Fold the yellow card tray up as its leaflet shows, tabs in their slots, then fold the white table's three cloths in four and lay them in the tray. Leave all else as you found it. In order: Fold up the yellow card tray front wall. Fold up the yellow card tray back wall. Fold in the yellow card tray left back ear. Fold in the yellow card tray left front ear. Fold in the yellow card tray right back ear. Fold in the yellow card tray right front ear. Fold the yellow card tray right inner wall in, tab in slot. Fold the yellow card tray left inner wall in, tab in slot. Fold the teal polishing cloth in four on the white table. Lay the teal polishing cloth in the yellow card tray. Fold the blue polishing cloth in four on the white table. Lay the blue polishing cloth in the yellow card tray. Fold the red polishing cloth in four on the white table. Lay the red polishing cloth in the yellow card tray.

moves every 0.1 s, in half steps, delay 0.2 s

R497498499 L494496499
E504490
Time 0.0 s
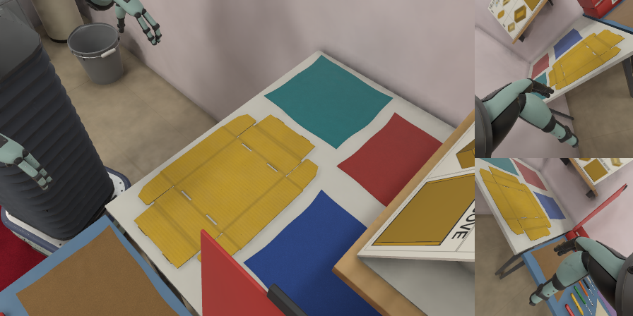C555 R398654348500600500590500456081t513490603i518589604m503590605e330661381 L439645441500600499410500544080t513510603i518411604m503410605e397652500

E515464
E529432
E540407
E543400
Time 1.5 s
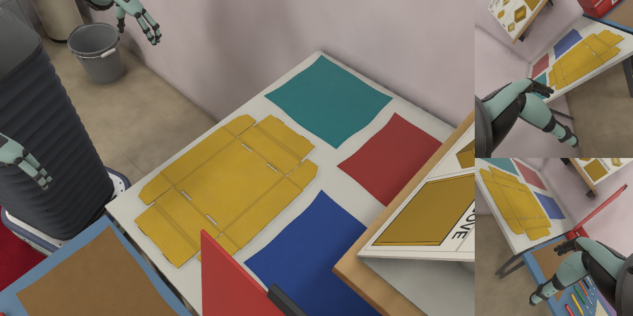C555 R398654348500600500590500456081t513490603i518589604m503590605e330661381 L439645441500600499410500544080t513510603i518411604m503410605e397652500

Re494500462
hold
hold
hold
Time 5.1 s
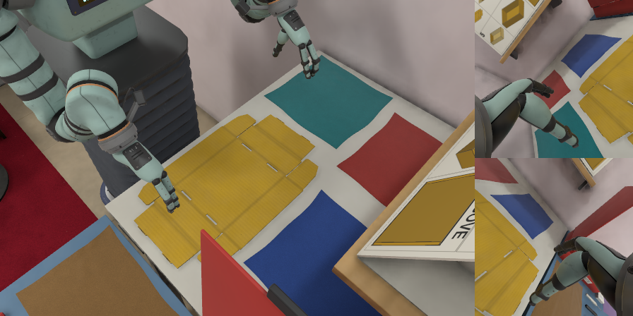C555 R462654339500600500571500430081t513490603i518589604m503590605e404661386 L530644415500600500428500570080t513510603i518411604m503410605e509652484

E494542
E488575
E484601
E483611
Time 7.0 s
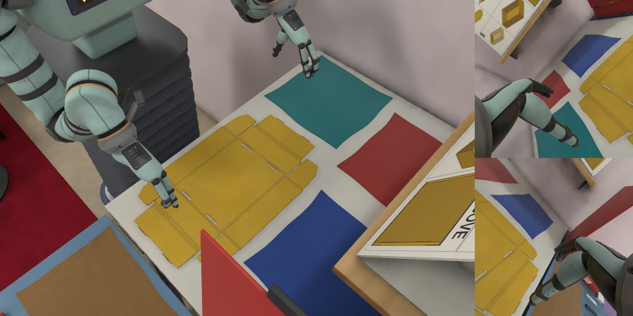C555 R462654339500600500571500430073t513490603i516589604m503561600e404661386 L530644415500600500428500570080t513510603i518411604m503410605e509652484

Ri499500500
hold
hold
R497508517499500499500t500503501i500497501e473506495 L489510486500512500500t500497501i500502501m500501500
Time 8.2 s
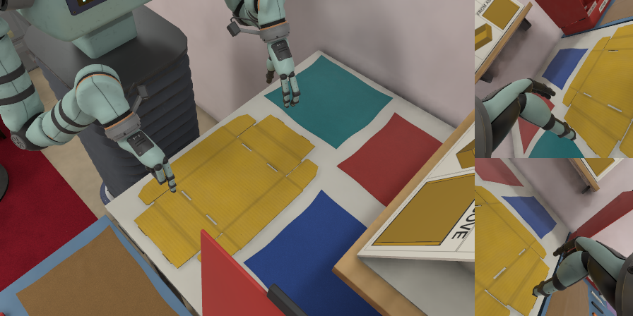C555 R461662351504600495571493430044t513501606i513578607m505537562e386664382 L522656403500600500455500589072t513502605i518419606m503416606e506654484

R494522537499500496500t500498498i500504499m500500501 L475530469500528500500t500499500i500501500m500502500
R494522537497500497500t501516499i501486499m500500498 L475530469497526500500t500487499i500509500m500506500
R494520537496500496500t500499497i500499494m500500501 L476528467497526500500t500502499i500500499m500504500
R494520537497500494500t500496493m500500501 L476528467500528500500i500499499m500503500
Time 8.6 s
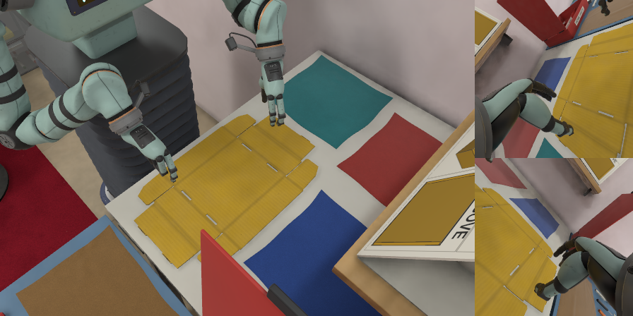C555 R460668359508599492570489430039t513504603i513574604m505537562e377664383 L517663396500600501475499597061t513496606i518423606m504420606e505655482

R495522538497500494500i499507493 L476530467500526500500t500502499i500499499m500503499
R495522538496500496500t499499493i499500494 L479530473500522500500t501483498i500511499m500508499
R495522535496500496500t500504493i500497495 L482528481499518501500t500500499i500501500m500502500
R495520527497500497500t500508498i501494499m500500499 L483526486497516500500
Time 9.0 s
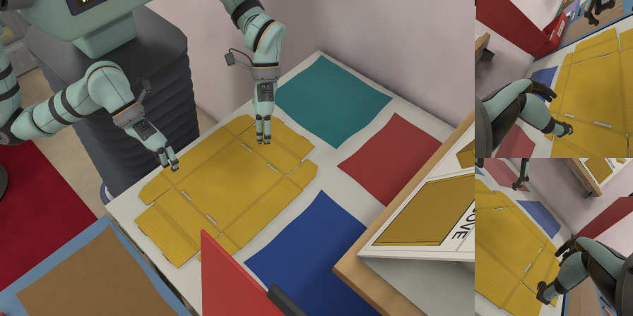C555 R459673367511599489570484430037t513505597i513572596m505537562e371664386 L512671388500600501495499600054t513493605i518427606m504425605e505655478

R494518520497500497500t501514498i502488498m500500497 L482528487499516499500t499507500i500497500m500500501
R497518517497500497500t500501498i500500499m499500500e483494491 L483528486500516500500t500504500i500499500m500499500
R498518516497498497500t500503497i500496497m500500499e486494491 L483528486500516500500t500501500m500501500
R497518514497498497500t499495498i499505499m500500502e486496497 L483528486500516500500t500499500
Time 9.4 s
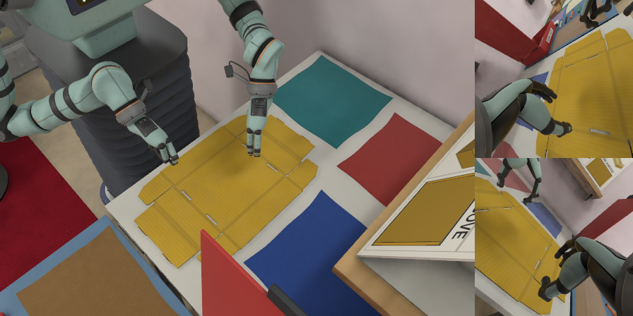C555 R459678373514598486569481430022t513515593i514563592m505537561e367664388 L508678385500600500508500600052t513493604i518428606m504428606e504655477

R496518516497500497500t500498499e486498500 L483528486500516500500i500501500m500502500
R497518517499500496500e487498501 L482528487499516501500t500493500i500503500
R497518517499500496500i500500501e489498503 L483526488499516501500t500499500i500501500
R496518516496500496500t500501500e490500501 L490514493
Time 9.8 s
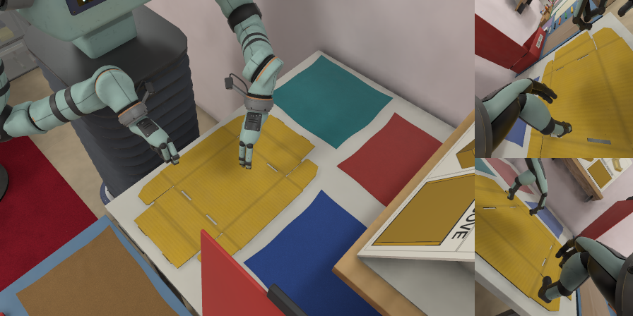C555 R459682376516597484569477431028t513512591i513567591m505537562e364663387 L505685381500600500520500598051t513493604i518428606m504429605e503655474

R497516514i500499500e492500500
R497508508499500499500
R499500504
hold
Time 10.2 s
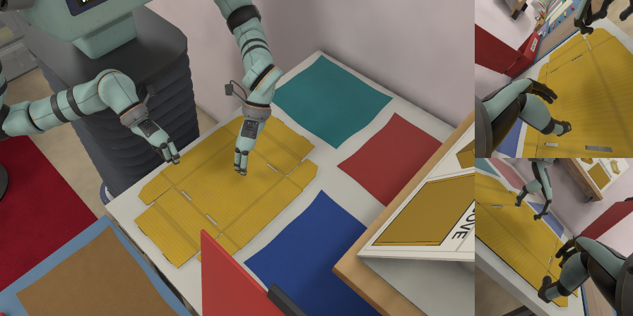C555 R458686378518597482568474432027t513512591i513566592m505537563e362662388 L503688379500600500526500597049t513491604i518429606m504429605e503655472

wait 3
R499496501 L497496500
R499496501 L497494500
R499496501
hold
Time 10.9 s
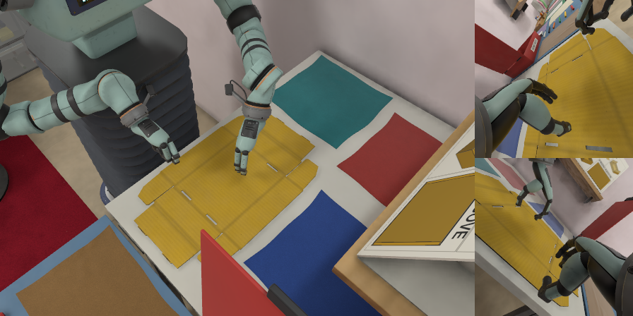C555 R458686379518597482568474432027t513512591i513566591m505537563e362662388 L503688379499600500525500597050t513492604i518429606m504429605e503655472

hold
R500506500501500501500 L499504501499502499500
R501514501503500503500 L499512501
R501516501504500504500 L499514501497500500500
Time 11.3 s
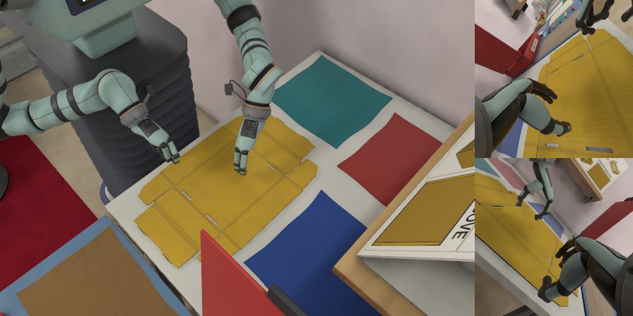C555 R458686379518597482568474432027t513512591i513566591m505537563e362662388 L503687379500600500526500597050t513492604i518429606m504429605e503655472

R501516501504500504500 L499514501
R501516501504500504500 L499514501499500501500
R501516501504500504500 L497514503499500501500
R501516501503500503500 L499510501
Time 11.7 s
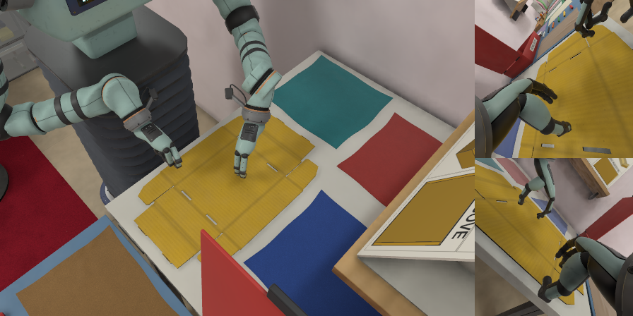C555 R459691379515598485569479431027t513512591i513566591m505537563e363663388 L503691379500600498526502597050t513492604i518429606m504429605e501656473

R501514501503500503500 L499504501
R500510500 L499502501
R500506500 L499502501
R499502501 L499502501
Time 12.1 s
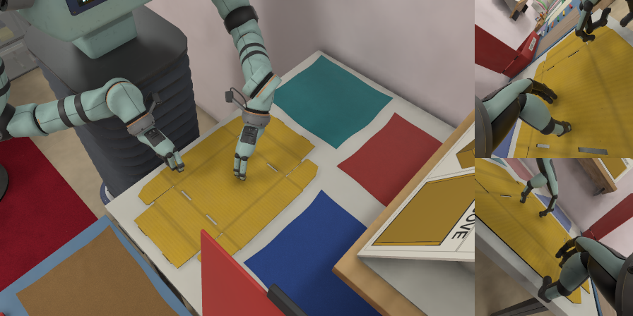C555 R459695379512598487570482430027t513512591i513566591m505537563e364663388 L503693379499600498526502597050t513492604i518429606m504429605e501657474

R499500501
R499502501 L500500500
R499502501
R500502500
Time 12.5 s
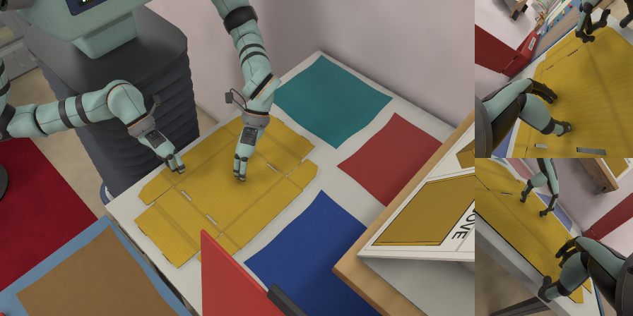C555 R459696379512598487570482430027t513512591i513566591m505537563e364663388 L503694379499600498526502597050t513492604i518429606m504429605e500657474

R500502500
hold
L500498503
hold
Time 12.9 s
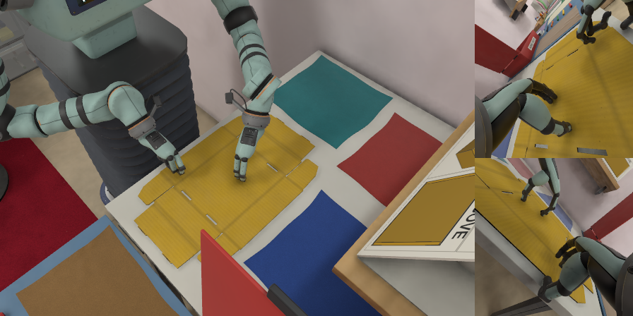C555 R459697379512598487570482430027t513512591i513566591m505537563e364663388 L503694379499600498526502597050t513492604i518429606m504429605e500657473

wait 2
R500498500 L499500501
hold
R500500500
hold
Lt499501501
R499496501
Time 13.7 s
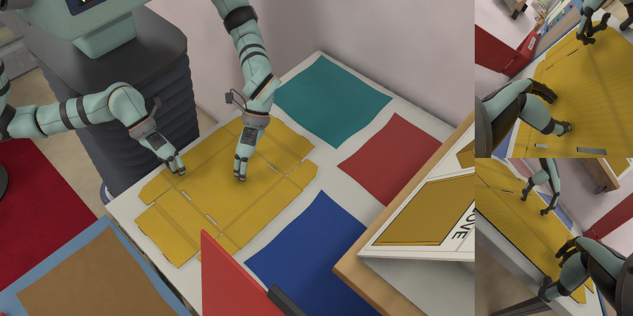C555 R459697378512598487570482430027t513512591i513566591m505537563e364663388 L503694379499600498526502597050t513492604i518429606m504429605e500657473

Lt499501500
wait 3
R500498500
R500500500
hold
Lt499501500
hold
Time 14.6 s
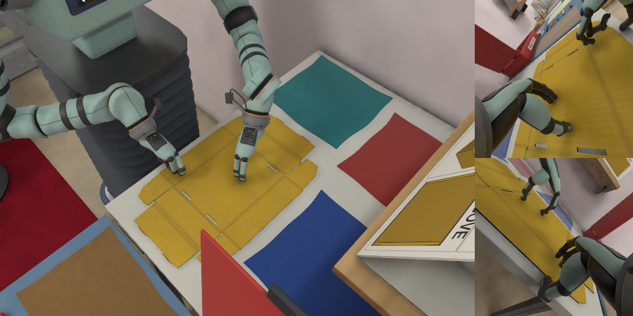C555 R459698378512598487570482430027t513512591i513566591m505537563e364663388 L503694379499600498526502597050t513492605i518429606m504429605e500657473

hold
R501498501t500499500
hold
R501500499e503498492
Re503498492
R501500499
hold
R503500497 Lt499502500
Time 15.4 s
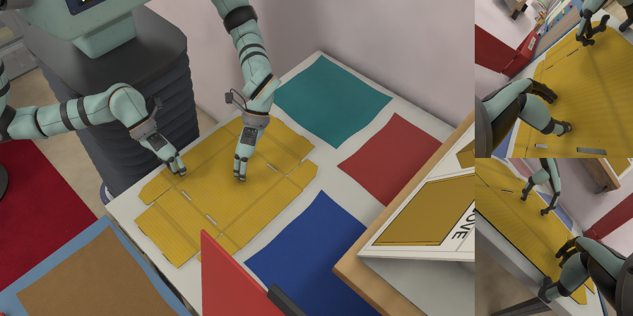C555 R460698378512598488570483430027t513512591i513566591m505537563e364663387 L503694379499600498526502597050t513492605i518429606m504429605e500656473

hold
R503500497t501501500
hold
hold
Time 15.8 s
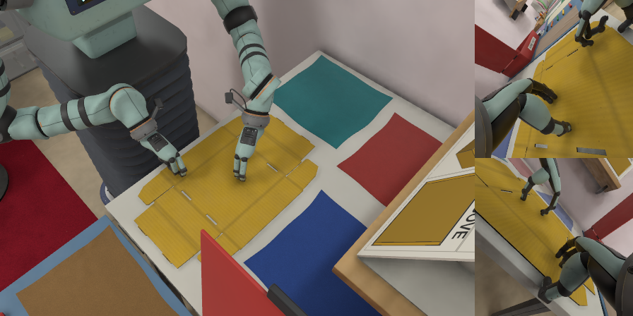C555 R460698378512598488570483430027t513511591i513566591m505537563e365663387 L503694379499600498526502597050t512492605i518429606m504429605e500656473

hold
R500498500
R500496500500500500500
R500494500501500501500
R500492500503500503500 Lt500502500
R500490500504500504500
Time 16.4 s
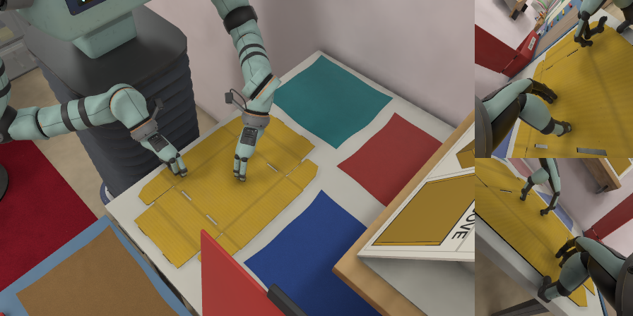C555 R460697378512599488570483430027t514512591i513566591m505537563e365663387 L503694379499600498526502597050t512492604i518429606m504429605e500656473

R501488499506500506500t499500500
R501488499507500507500
R500490500507500507500
R501488499507500507500
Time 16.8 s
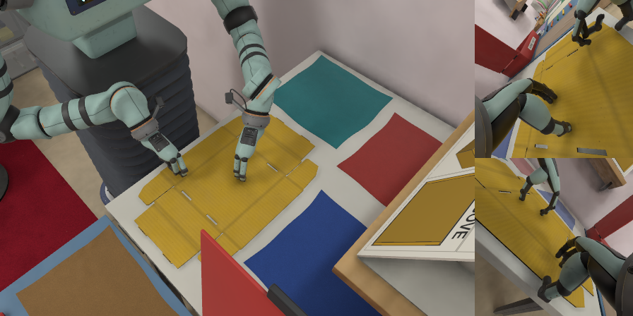C555 R461696377508599492570488430027t513512591i513566591m505537563e366663387 L503694379499600498526502597050t513492604i518429606m504429605e500656473

R501488499507500507500
R501488499507500507500
R503488500507500507500
R503488497507500507500
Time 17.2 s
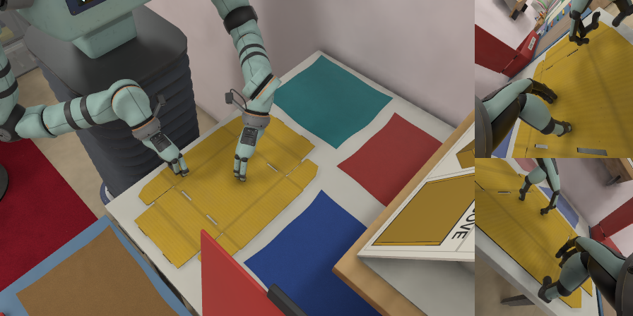C555 R461694377503600498571496429027t513512591i513566591m505537563e369664389 L503694379499600498526502597050t513492604i518429606m504429605e500656473

R504488496508500509500e521504502
R504488496508500509500e524502496
R506488497508500509500e524502493
R506490494508500509500e526500492
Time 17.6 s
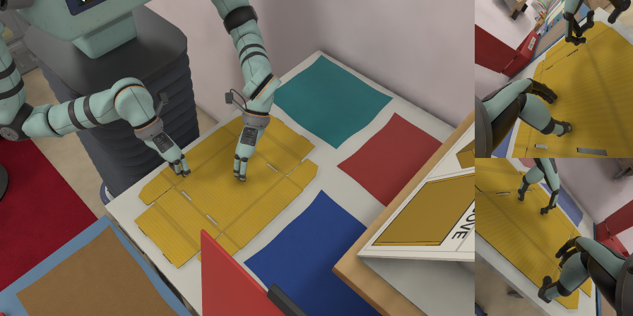C555 R462692376497600504571505430027t513512591i513566591m505537563e373665390 L503694379499600498526502597050t513492604i518429606m504429605e500657473

R504490496507500507500e524500493
R501492499504500504500e516500496 Lt499501500
Re507500499
hold
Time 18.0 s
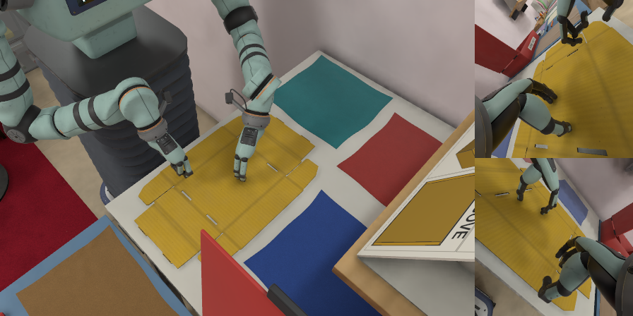C555 R463690375491599510570513430027t513512591i513566591m505537563e378665388 L503694379499600498526502597050t513492604i518429606m504429605e500657473

hold
R500500508494500497500 L499498501
R501502516492500494500 L499494501
R503502517492500491500 L500488503
R501502518490500490500 L499486501t500503500i500497500m500497500
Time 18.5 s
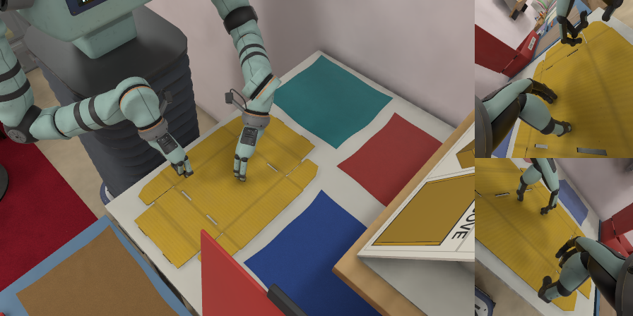C555 R463690376491599508570512430027t513512591i513566591m505537563e378665388 L503694379499600498526502597050t513492604i518429606m504429605e500657474

R498504518490500490500 L497492500499504499500
R500504517493500490500 L496496499500510500500i500497500m500497500
R501504518493500490500 L493496498500512500500t501504500i500496500m500496500e502498493
R501504518492500491500 L494496500500512500500t501503500i500497500
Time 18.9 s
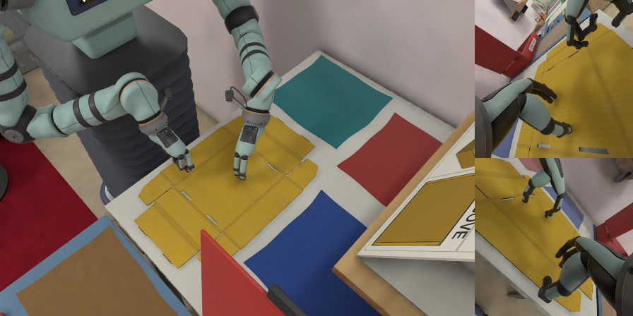C555 R464692379498600501571502429027t513512591i513566591m505537563e375665388 L503693379500600498527502596054t512494605i518427606m504427605e501656474

R500502517492500491500 L494498500500510500500t500506500i500495500m500494500
R501502516492500491500 L494498500500510500500t500503500i500497500m500497500
R500506511494500494500 L494496500500512500500t500506500i500494500m500494500
R499508504 L496496499500512500500t500503500i500497500m500497500
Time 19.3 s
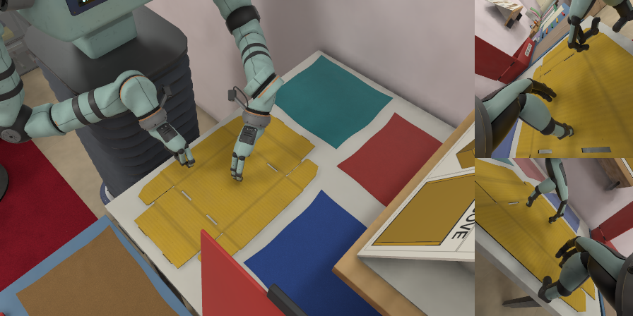C555 R464693383505600495571493430027t513512591i513566591m505537563e373665388 L502693379499600498535502594063t513498605i518423606m504423605e502656472

R499506501 L496498499500512500500t500507500i500494500m500493500
R500506500 L494498500500512500500t500503500i500497500m500497500
R499506501 L494498500501510499500t500506499i500494499m500493500
R499506501 L494498500501510499500t500504499
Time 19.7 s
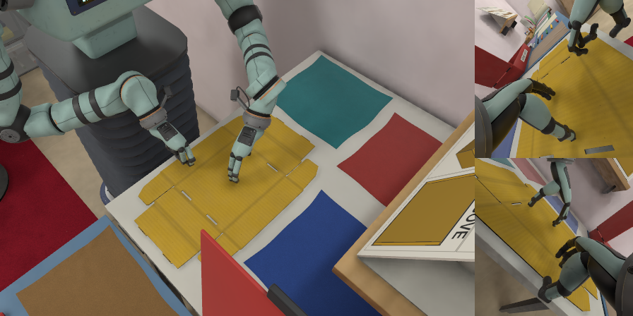C555 R464695384507599493570490430027t513512591i513566591m505537563e372664388 L501693379499600498544502590074t513504604i518417606m503417606e504654471

R499506501e500498489 L496500501
R497506500 L499502501
R500504500 L499504501
L499504501
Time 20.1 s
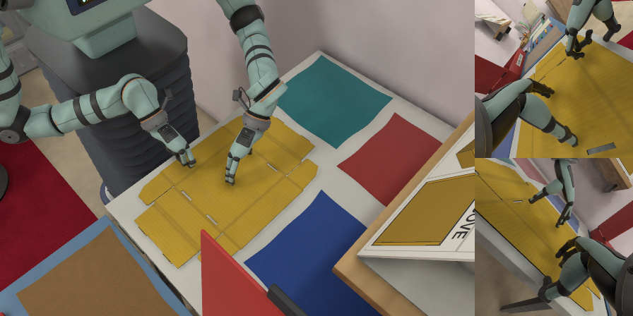C555 R465697384507599493570490430027t513512591i513566591m505537563e372664387 L500693379500600499550501587080t512510603i518413605m503411606e505654470

R499500501 L499502501
L499502501
R499500501 L497502500
R500500500 L497502500
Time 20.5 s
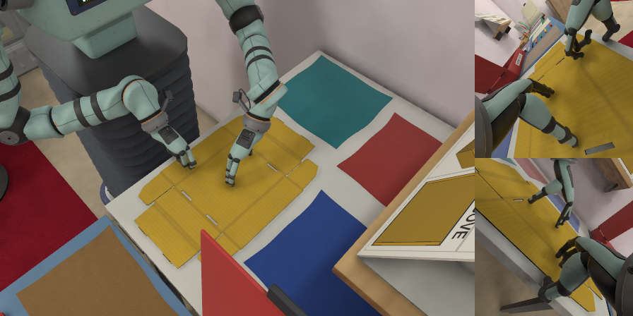C555 R465698384507599493570490430027t513512591i513566591m505537563e372664387 L500694379500600499550501587080t512510603i518413605m503410606e504654470

R500500500
L500504500
hold
L499504501m500499500
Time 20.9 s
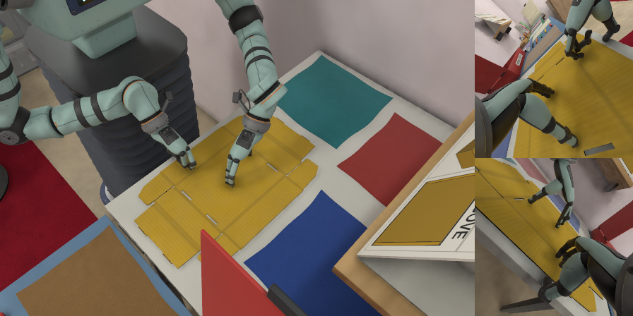C555 R465698384507599493570490430027t513512591i513566591m505537563e372664386 L500695379499600498550502587080t512510603i518413605m503411605e504654470

Rt501500500
hold
hold
Lt501500500
Rt500499500
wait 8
Lm499499501
hold
Lt500500499
hold
hold
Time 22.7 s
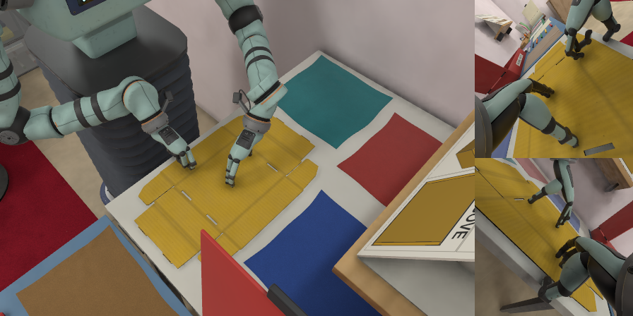C555 R465698384507599493570490430027t513512590i513566591m505537563e372664386 L500695378499600498550502587080t513511603i518413605m503411605e504654470

Lt500500501m500498500
hold
hold
hold
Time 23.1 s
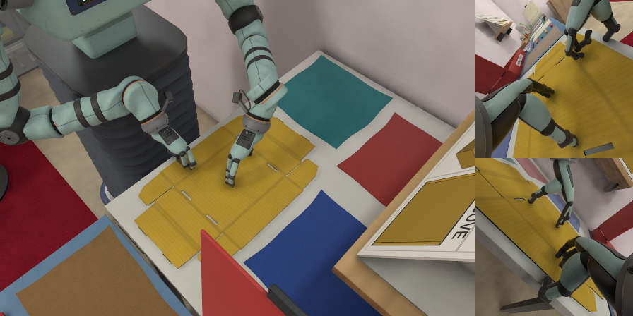C555 R465698384507599493570490430027t513512590i513566591m505537563e372664386 L500695379499600497550503587080t513511603i518413605m503411605e504654470

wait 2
R499500499
hold
Rt501500501
hold
R500500500
hold
R500502500
R500504500
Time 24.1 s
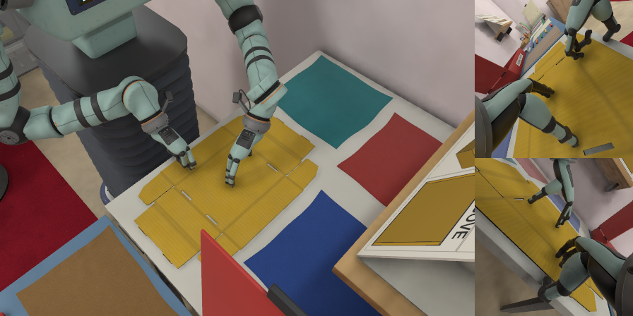C555 R465698384507599493570490430027t513512591i513566591m505537563e372664386 L500695379499600498550502587080t513510603i518413605m503410605e504654470

hold
Rt500499500
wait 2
R500502497t501499501
hold
R500500497 Lt500500499
R501500496
Lt500501499
R501500496
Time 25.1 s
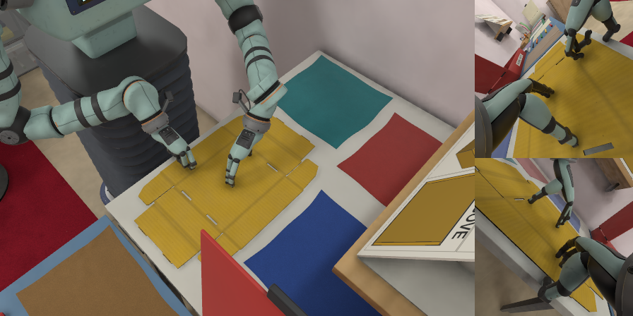C555 R465698384507600493570490430027t513512591i513566591m505537563e373664386 L500695379499600498550502587080t513510603i518413605m503410605e504654470

R503500494 Lt500500501
R503500494
R503500494
hold
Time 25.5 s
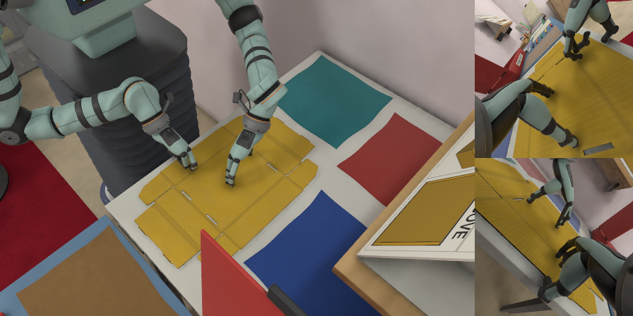C555 R465698383507600493571490430027t513512591i513566591m505537563e373664386 L500695379499600497550503587080t513511603i518413605m503410605e504654470

R501500496
R503500494
hold
Rt500501500
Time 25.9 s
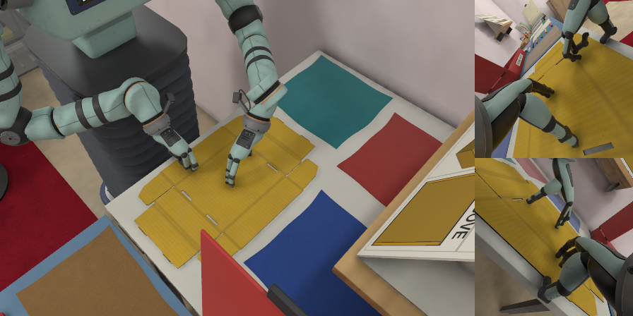C555 R466698383507600493571490430027t513511591i513566591m505537563e373664386 L500695379499600498550502587080t513511603i518413605m503410605e504654470

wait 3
R501498496
R501496496 Lm501499499
R503494497
R501492499t500502500 Lm501501500
R500492497
R500490497t500502499
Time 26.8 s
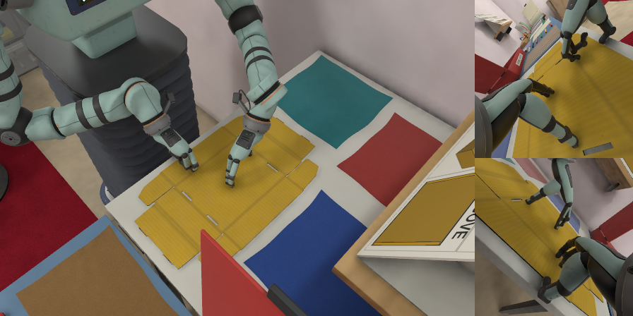C555 R466698382507599493570490430028t513511591i513566591m505537563e374664386 L500695378499600498550502587080t513511603i518413605m503409604e504654470

R500488500 Li500498499m500502501
R500488500
R500488500t499500500 Lm500503501
R501488499t500499500
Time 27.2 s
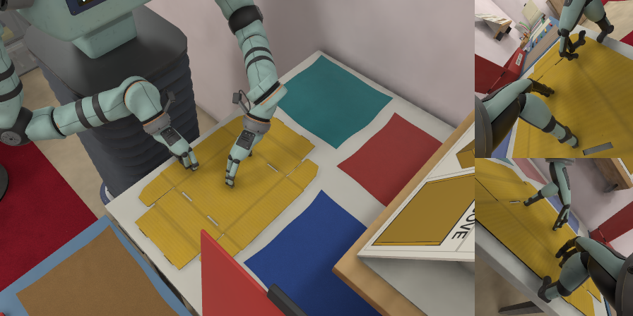C555 R467696382507599493570490430026t513513591i513566591m505537563e374664386 L500695378499600498550502587080t513511603i518413605m504408604e504654470

R501488499 Lm500503502
R501486499 Lt501499500i500496499m500504502
R501486499
R501490499 Li500497499
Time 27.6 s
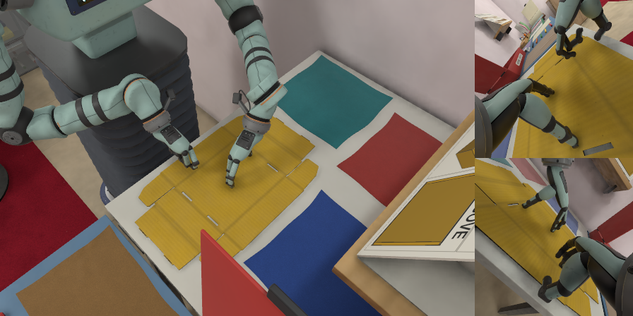C555 R467694382507599493570490430027t513512590i513566591m505537563e375664387 L500695378499600498550502587080t513511603i518414605m503409605e504654470

Lm500504501
Lm500505501
Li500501500
Lt500499500
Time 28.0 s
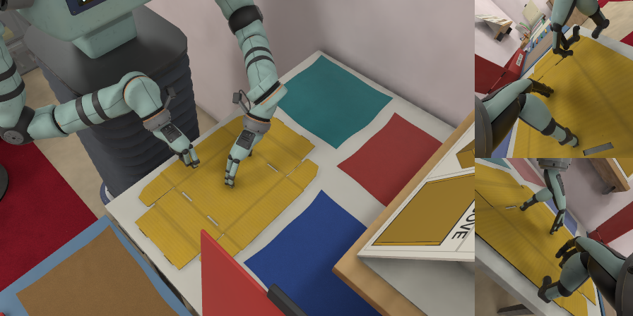C555 R467692381507599493570490430027t513512590i513566591m505537563e375665387 L500695378499600498550502587080t513511603i518410604m503409605e504654470

hold
Lm501505501
hold
Lt500499500m501506501
Lt500498500
Lm500506501
Lt500497500
Lt500496501
Lt500496501m500507501
Lt500497501
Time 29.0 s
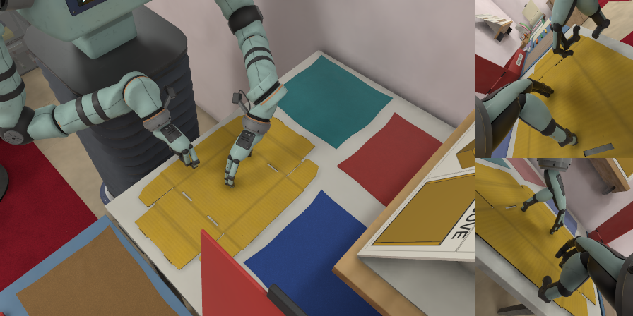C555 R467692381507599493570490430027t513512590i513566591m505537563e375665387 L500695378499600498550502587080t513508603i518411604m503409605e504654470

hold
hold
hold
hold
Lm501506502
Lt500498500
hold
hold
hold
Lm500507501
hold
hold
hold
hold
Lm500506501
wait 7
R496500504
R493504507 L500506503
R493506507
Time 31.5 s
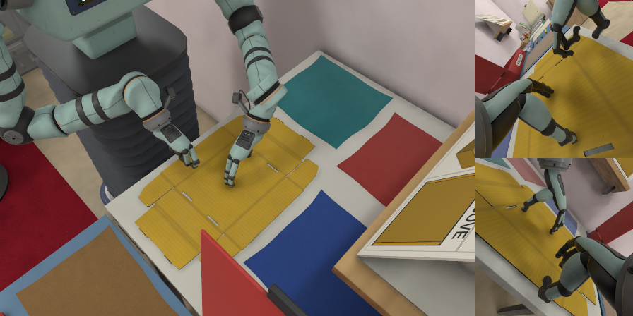C555 R467692381507599493570490430027t513512590i513566591m505537563e375665387 L500695378499600498550502587080t513507603i518411604m503410605e504654470

R493506507 L500508503
R491506508 Lt501498501
R493506507e493498496
R496504504e496498493 L501510504
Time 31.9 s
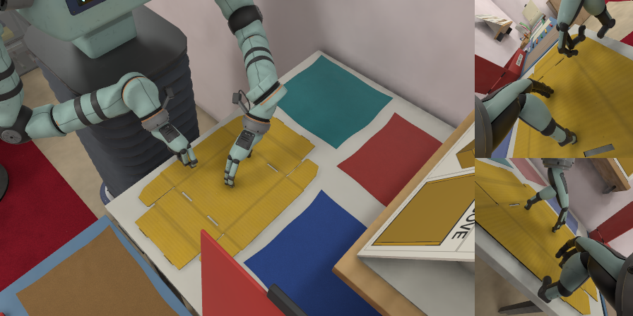C555 R466694383507599493570490430027t513512590i513566591m505537563e374664387 L500695378499600498550502587080t513507603i518411604m503411605e504654470

R499504501
R499506501 L501512504m500505501
R499504501 Lt501499500
R500504500
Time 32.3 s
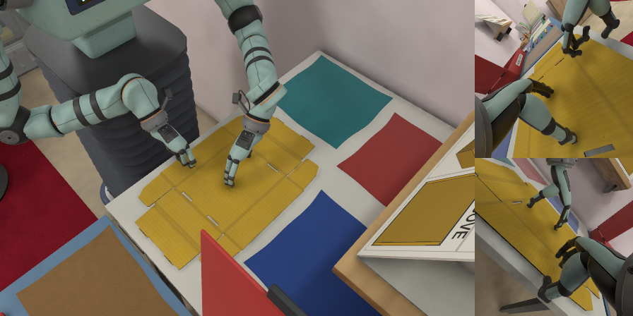C555 R465696384507599493570490430027t513512590i513566591m505537563e373664387 L500695378499600498550502587080t513507603i518411604m503411605e504654469

R500506500
R500504500 Lm501504501
R503502500
hold
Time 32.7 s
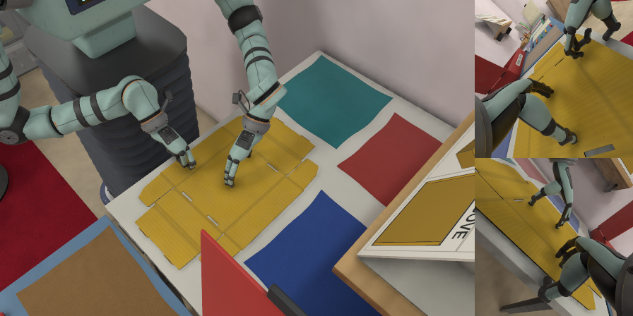C555 R465698384507599492570490430027t513512590i513566591m505537563e372664387 L500695378499600498550502587080t513507603i518411604m503411605e504654469

R501500499
R503500497 Lm500504502
R504498496 Lt500499500
R504498496
